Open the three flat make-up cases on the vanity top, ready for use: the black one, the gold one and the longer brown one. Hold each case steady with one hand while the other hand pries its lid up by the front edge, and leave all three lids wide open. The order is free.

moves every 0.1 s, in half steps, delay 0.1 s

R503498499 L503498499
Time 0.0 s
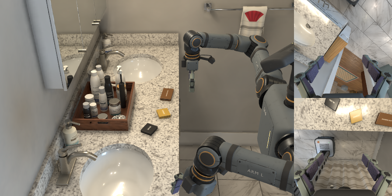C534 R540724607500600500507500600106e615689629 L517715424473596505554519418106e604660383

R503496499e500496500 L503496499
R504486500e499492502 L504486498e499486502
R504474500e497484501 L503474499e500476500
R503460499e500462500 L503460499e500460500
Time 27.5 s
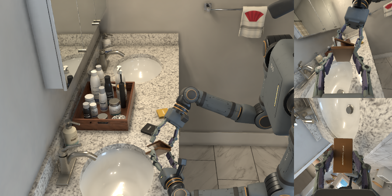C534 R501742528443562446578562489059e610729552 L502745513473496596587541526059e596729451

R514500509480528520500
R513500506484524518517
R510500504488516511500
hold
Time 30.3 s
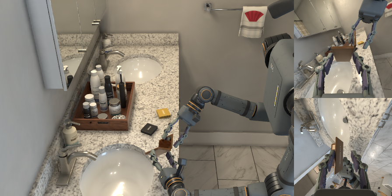C534 R512743535439566457577563487042e625729554 L501745513472496596587541527059e596729451

R503498499500500500465
hold
hold
hold
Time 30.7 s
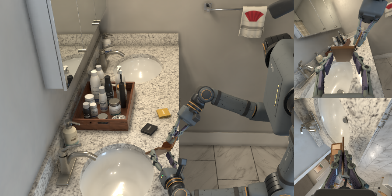C534 R512743535439566457577563486004e625729554 L501745513472495596587541527059e596729451

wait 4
L502498501
L501498503
hold
hold
hold
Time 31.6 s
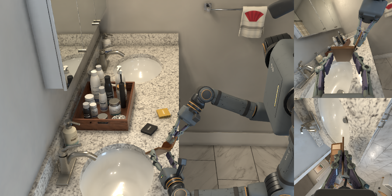C534 R512743535438566457577563486004e625729554 L501745513473495596587541527059e596729451

L502498501500498500525
hold
hold
hold
hold
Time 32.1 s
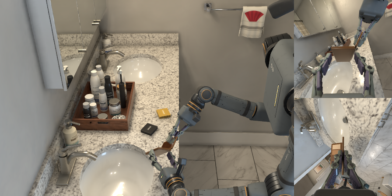C534 R513743535439566457577563487004e625729554 L501745513472495596587541527074e596729452

hold
R496506507499500502500
R484522521
R482536548500502500500
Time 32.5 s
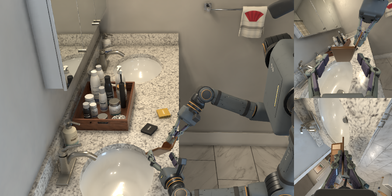C534 R512744535439566457577563487004e625729554 L501745513472495596587541528084e596729452

R487546577505506496500
R499544606512512489500
R515536626518516483500
R525522636524518480500
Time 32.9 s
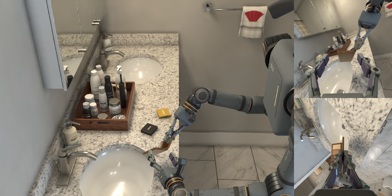C534 R510752549440570461579560486004e625725577 L501745513472496596587541528084e596729452

R533508639530520479500
R532498641533520478500
R528490643534522479500
R520486645537524483500
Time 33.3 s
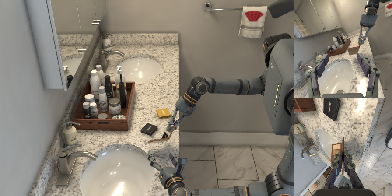C534 R514754570445580477584553486004e625716596 L501745514472495596587541527084e596729452

R511484644537526486500
R504484644538528489500
R498484645538528493500
R495486646537528497500
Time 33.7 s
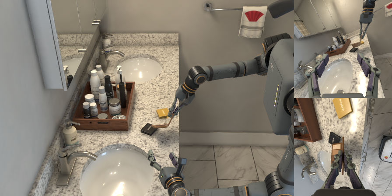C534 R516752595452588502586548484004e623701613 L501745514472496596587541527084e596729452

R494488645536528499500
R495492646536526499500
R501498645534526498500
R508504645534526495500
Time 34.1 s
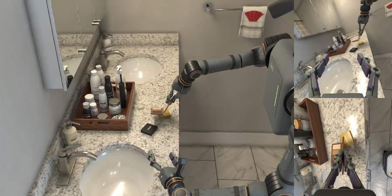C534 R515750620456586527584550480004e620694618 L501745514472496596587541527084e596729452

R513506643534528495500
R523512640533528493500
R532518634534526491500
R534530614530524490500
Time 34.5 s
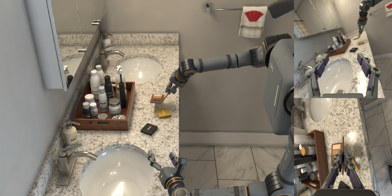C534 R516752645464580548583551477004e618696617 L501745514472496596587541527084e596729452

R532542589524518492500
R526548557516512494500
R516548527
R510540506
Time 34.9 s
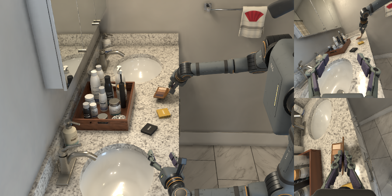C534 R522759663476573563583550474004e615703612 L501745514472496596587541527084e597729452

R506532494
R504520493
hold
R502502497500500500528
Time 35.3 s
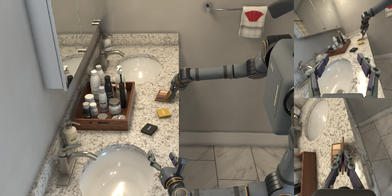C534 R522764663476573564583550474004e614706609 L501745514472496596587541528084e596729452

hold
hold
hold
hold
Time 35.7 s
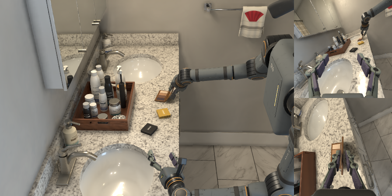C534 R522765663476573564583550474028e614706609 L501745514472496596587541527084e596729452

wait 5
R502496497 L502498497
hold
hold
hold
R505478484
